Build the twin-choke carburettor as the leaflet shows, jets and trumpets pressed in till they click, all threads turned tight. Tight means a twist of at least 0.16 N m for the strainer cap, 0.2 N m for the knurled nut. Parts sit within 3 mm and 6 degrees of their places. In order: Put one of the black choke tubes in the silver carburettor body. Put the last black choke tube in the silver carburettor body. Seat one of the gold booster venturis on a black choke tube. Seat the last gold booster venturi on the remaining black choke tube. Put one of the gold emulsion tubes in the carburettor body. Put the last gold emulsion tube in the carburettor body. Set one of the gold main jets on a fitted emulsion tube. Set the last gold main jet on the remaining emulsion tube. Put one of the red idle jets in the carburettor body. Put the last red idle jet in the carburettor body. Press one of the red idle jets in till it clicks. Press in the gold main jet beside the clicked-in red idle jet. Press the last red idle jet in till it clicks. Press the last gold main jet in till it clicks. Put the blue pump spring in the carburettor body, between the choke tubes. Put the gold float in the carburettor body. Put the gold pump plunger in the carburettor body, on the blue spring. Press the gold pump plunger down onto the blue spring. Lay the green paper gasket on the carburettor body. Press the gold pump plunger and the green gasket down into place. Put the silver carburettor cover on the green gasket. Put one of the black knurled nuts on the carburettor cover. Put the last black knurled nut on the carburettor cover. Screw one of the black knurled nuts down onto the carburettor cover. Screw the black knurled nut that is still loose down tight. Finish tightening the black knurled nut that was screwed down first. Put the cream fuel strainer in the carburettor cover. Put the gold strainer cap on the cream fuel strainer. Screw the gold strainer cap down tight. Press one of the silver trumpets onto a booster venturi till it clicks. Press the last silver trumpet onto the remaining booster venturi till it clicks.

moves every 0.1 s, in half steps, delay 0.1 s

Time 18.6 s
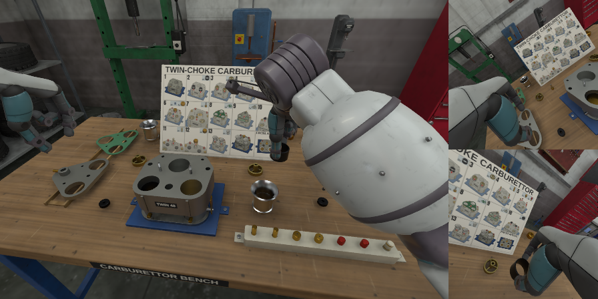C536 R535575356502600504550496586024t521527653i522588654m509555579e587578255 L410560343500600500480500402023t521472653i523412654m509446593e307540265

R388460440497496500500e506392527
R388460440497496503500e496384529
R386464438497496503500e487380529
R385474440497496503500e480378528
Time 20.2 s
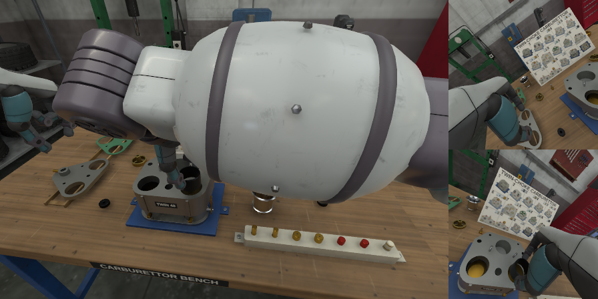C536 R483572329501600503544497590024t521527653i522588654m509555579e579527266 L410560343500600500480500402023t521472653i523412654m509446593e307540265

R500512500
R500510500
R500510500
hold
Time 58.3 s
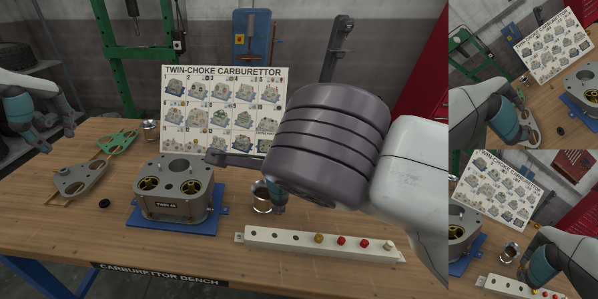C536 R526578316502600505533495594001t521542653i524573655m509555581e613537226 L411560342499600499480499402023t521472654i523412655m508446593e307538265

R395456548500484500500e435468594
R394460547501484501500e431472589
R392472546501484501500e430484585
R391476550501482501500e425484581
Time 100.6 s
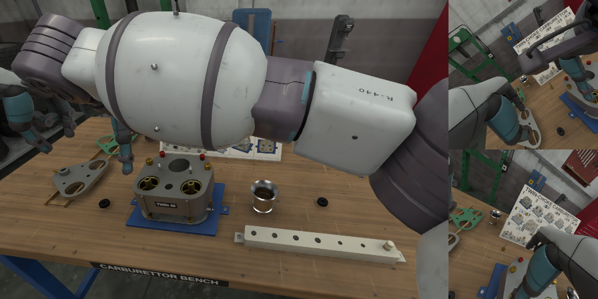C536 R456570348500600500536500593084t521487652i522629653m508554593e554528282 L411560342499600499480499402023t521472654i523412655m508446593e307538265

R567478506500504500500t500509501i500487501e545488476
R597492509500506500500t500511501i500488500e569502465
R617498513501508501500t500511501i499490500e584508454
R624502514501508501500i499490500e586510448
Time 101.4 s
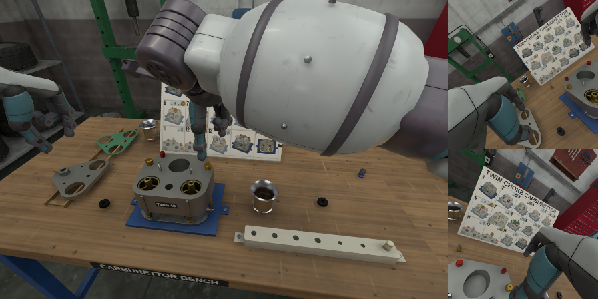C536 R498567352500600502545498589054t521503654i521600655m508554593e580528265 L411560342500600499480499402023t521472654i523412655m508446593e307538265

R624520514501508499500t500510500i501489500e566522441
R621528514501508499500t500511500i501488500e559520443
R620532513501508499500t500511500i501489500e552522445
R618530512501506499500t500511500i500495500e551520443
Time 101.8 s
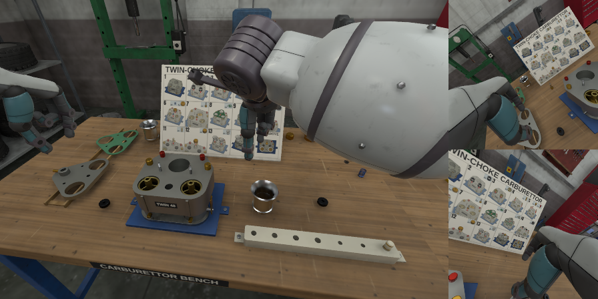C536 R524572354501600503550497587036t521514653i522587655m508554593e594532253 L411560342499600499480499402023t521472654i523412655m508446593e307538265

R620532510503506500500t500511500i500496500e545522446
R620536510500508500500t500511500i500498500e544522445
R620530513503508500500t500511500e535518451
R618534512501508499500t500501500i500498500e533516451
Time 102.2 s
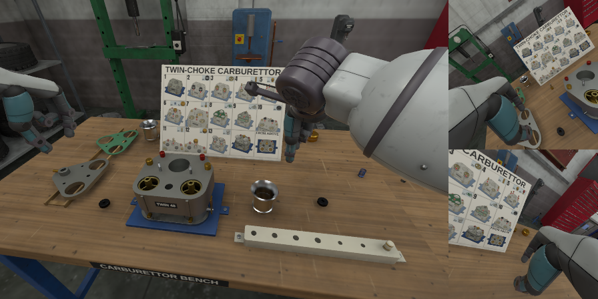C536 R550578357501600503554497584020t521527654i523581655m508554593e604536242 L411560342500600499480499402023t521472654i523412655m508446593e307538265

R618534512501508499500t500503499i501494499m500500498e529518456
R618530512503508500500t500502500i500499500m501500500e525516460
R620536510501508499500t500502500e522518463
R620532513503506497500t500505499i500498499m500500499e518514468
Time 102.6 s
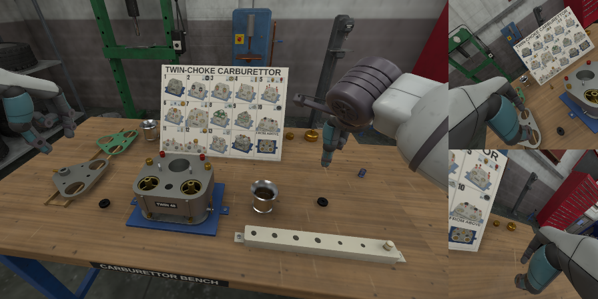C536 R575586359502600504559496581014t522531653i523578655m509554592e610540232 L410560342499600499480499402023t521472654i523412655m508446593e307538265

R615532512501506499500t500504500i500502500m500500501e515514471
R608532511503506500500t500503500e513512477 L500500500
R581528508503506500500m500500501
R553524504
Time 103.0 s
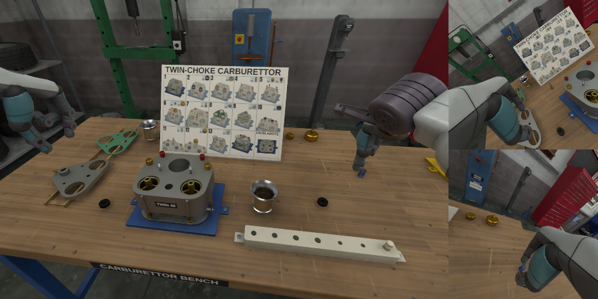C536 R599593361502600504562495578011t522535653i523580655m509554593e613543227 L411560342499600499480499402023t521472654i523412655m508446593e307538265

R524514503501502499500
R507504501
hold
hold
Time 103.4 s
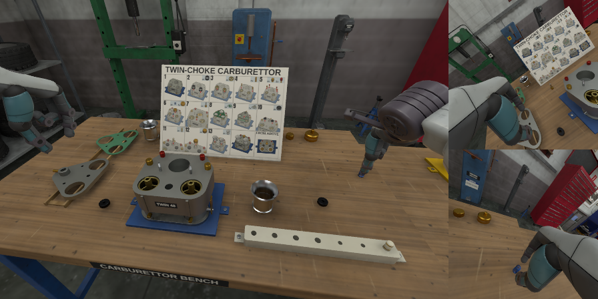C536 R604595362503600505563495577012t522535653i523581655m509554593e613544226 L411560342499600499480499402023t521472654i523412655m508446593e307538265

R506512508501502499500
R512524516
R509534514
R503534505t500502500i500499500
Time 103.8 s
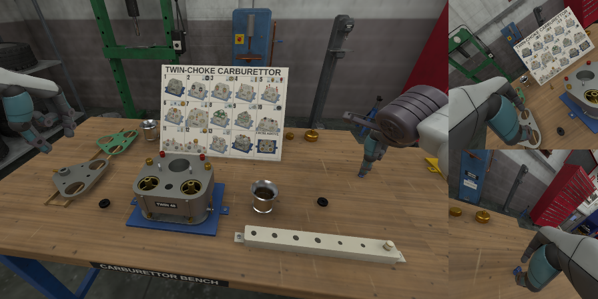C536 R606598364503600505564494577012t522535653i523581655m509554593e613545227 L411560342499600499480499402023t521472654i523412655m508446593e307538265

R500524500t500505500i500496500
R499510499
R500502500t499505500i500496500
Rt500504500i501496500
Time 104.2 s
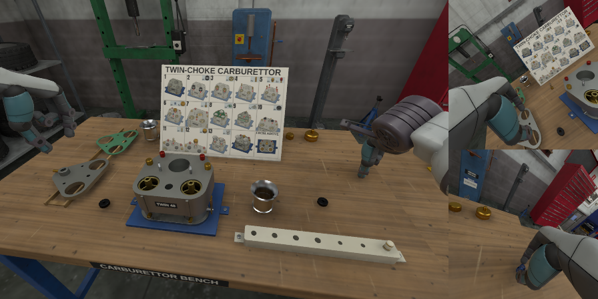C536 R606602364503600505564494577006t522539653i523577655m509554593e613547227 L411560342499600499480499402023t521472654i523412655m508446593e307538265

R500502500t500504500i501496500
Rt500505500i500495500
Rt500502499i500498499m500500499
Rt501506498i501494498m500500497
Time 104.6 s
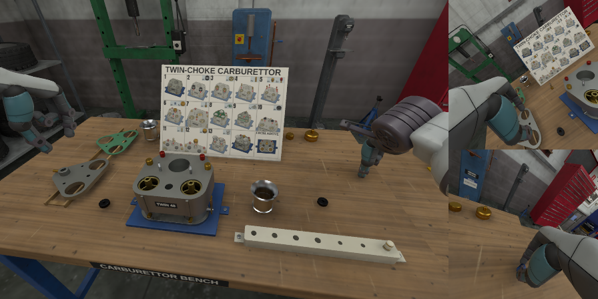C536 R606603364503600505564494577002t521542654i524575655m509554593e613548227 L411560342499600499480499402023t521472654i523412655m508446593e307538265

Rt501509497i501491497m500499496
Ri501492497m500500496
R500498500i501491497m500500496
R500482500m500500496
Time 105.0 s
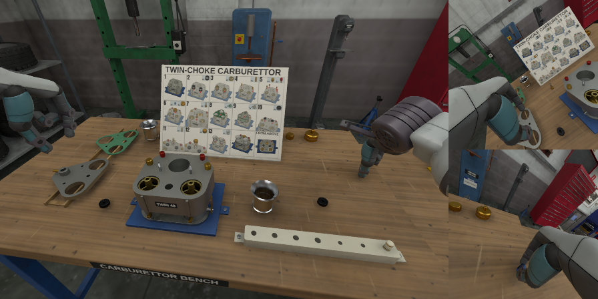C536 R606603364503600505564494577001t521543653i524574654m509554589e613548227 L411560342499600499480499402023t521472654i523412655m508446593e307538265

R496466499499498499500i501492498m500500496e500482500
R474462493499494499500t501509497m500500496e503480494
R447466487500490500500e504486493
R418468478500488500500m500500496e504490493
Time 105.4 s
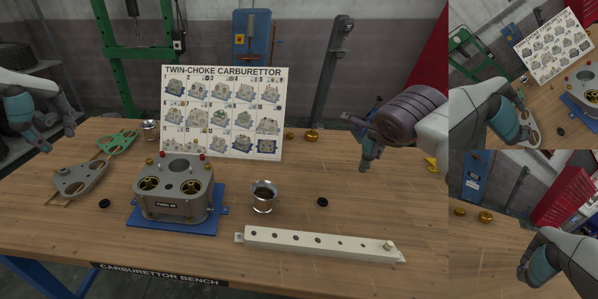C536 R602596363504600505561494579001t522543653i524574655m509554584e613545227 L411560342499600499480499402023t521472654i523412655m508446593e307538265

R398468473500486500500e503488494
R388466470500484500500e500486500
R385466470499484501500t501508498m500501498e496488507
R385466470497484500500e492488515
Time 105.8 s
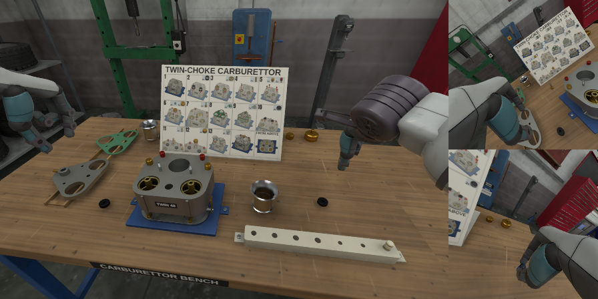C536 R581589357504600507553492585001t522543653i524574655m509554581e613542226 L411560342499600499480499402023t521472654i523412655m508446593e307538265

R385466470499484501500e491484516
R385466470499484501500e487488523
R384464471499484501500e486484525
R384466471497482500500e481486534
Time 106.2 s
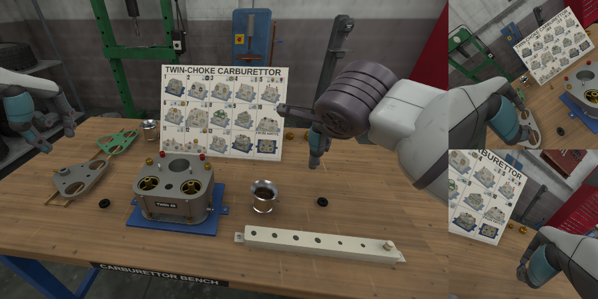C536 R556582351503600507543493590001t522543653i524574655m509555579e612540229 L411560342499600499480499402023t521472654i523412655m508446593e307538265

R385466470497482500500e478484537
R383470468499484501500e477484538
R384462471499484501500e471476541 Le499494499
R385464470499484501500e469478544
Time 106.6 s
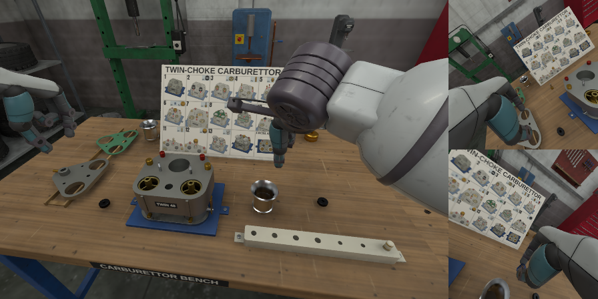C536 R532575345502600507531493595001t522543653i524574655m509555579e607536236 L411560343499600499480499402023t521472654i523412655m508446593e307539265

R385464470499484501500e462476549
R385470470497484500500e459480552
R385468473499484501500e456478552
R385478470499484501500e453482552
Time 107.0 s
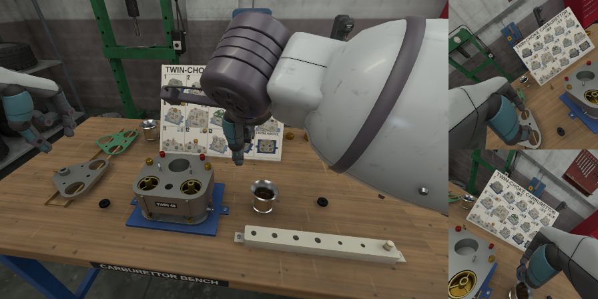C536 R507568339502600506520494598001t522543653i524574655m509555579e600531246 L411560342499600499480499402023t521472654i523412655m508446593e307537265

R383484468500484500500e445478556
R383492468500484500500e441486557
R389504471499484501500e442490553
R410512478499486501500e451496542
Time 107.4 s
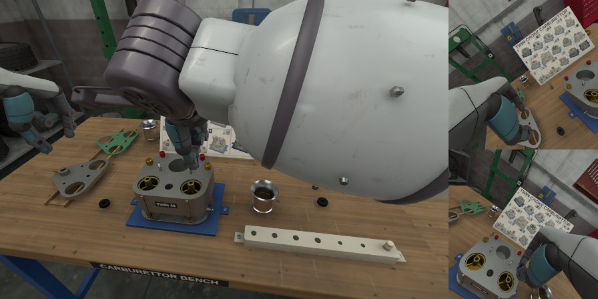C536 R482565332501600506509494599001t522543653i524574655m509555579e588528258 L411560342499600499480499402023t521472654i523412655m508446593e307538265

R437528484499488501500
R465536491500490500500
R486542495500492500500
R496528499
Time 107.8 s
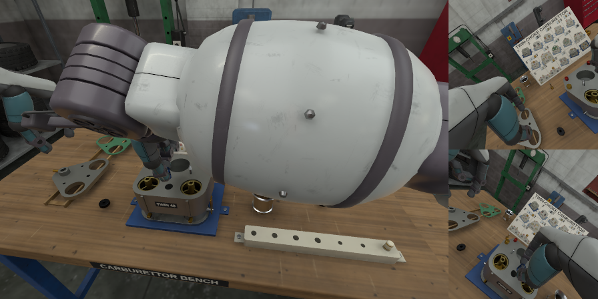C536 R470571329501600506500494600001t522543653i524574655m509555579e581529265 L411560342499600499480499402023t521472654i523412655m508446593e307538265

R500510500
hold
hold
R500506500501500501500
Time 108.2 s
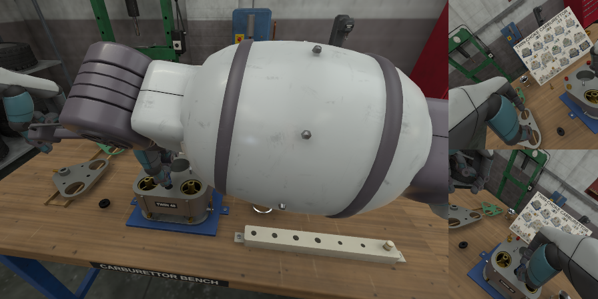C536 R470573329500600506499494600001t522543653i524574655m509555579e581531266 L411560342499600499480499402023t521472654i523412655m508446593e307538265

R501512499
R501516499501500501500
R500512500
R500510500
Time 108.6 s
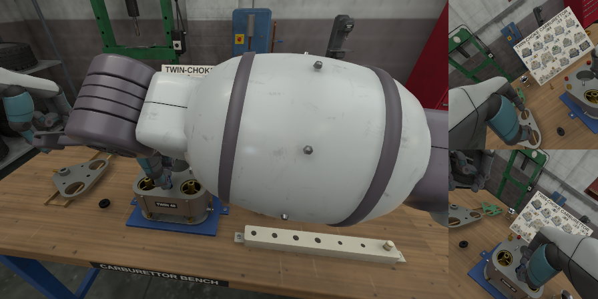C536 R470576329499600507499493600001t522543653i524574655m509555579e582533265 L411560342499600499480499402023t521472654i523412655m508446593e307538265

R500510500
hold
hold
hold
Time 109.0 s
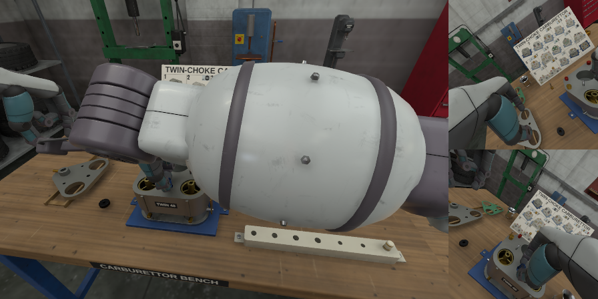C536 R470577329499600507499493600001t522543653i524574655m509555579e582534265 L411560342499600499480499402023t521472654i523412655m508446593e307538265

R500502500t500506498i501493498
R499506501t500502499i500498499
Rt500499500i500501500
hold
R501500501501500499500t500499500i500501500
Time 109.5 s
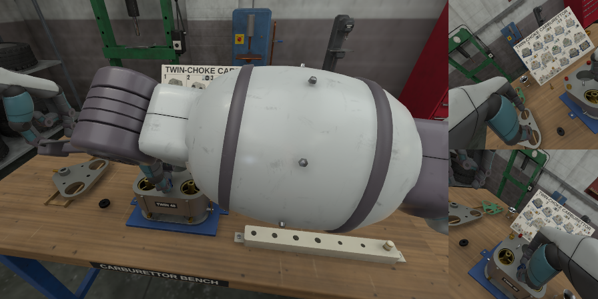C536 R470578329499600507499493600003t521542653i524575655m509555579e582535265 L411560342499600499480499402023t521472654i523412655m508446593e307538265

Ri500501500
Rt500497500i499503500
Rt500495500i499505500m500500502
Rm500497505
